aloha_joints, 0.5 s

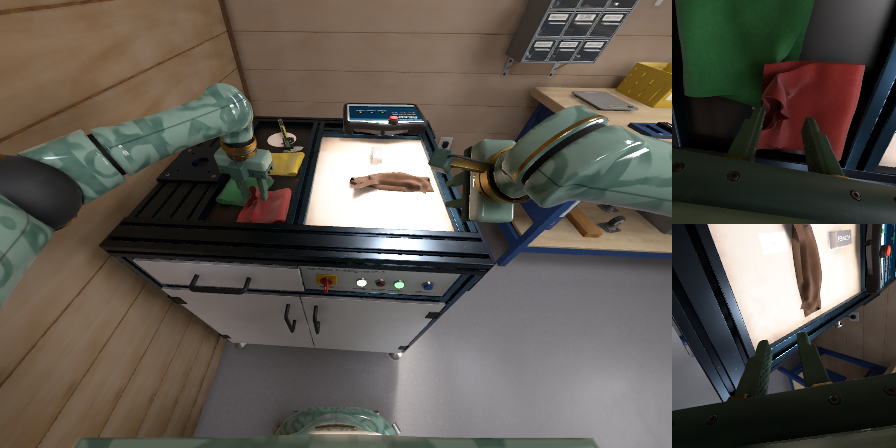R joints 97 58 -80 137 91 -109 26, 483 -221 1048, 65 -3 -76, 76 -5 65, 29. L joints 94 30 -84 72 119 -113 70, 600 209 945, 2 5 -100, -16 -99 -5, 41. Torso joints 294. Base. Head 0 49. Camera 162 0 1327, 66 0 -75, 0 -100 0
[1.637, 0.516, -1.474, 1.258, 2.070, -1.965, 1.216, 0.37, 1.691, 1.012, -1.389, 2.393, 1.586, -1.907, 0.446, 0.26, 0.294, 0.000, 0.000, 0.000, 0.000, 0.850]

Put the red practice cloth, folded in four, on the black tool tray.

[1.615, 0.492, -1.418, 1.251, 2.065, -2.005, 0.902, 0.37, 1.691, 1.012, -1.389, 2.394, 1.586, -1.908, 0.446, 0.26, 0.294, 0.000, 0.000, 0.000, 0.002, 0.851]
